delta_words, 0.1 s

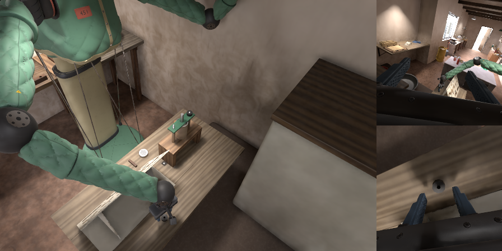R -43 1030 373, 0 100 0, -75 0 -66, 52. L 294 229 1035, -22 7 -97, -98 0 22, 110. Camera 1084, 5 76 65, 100 -6 0

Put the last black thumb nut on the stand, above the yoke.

R left 1 down 3 away 1 tipaway 0 L left 1 tipaway 0
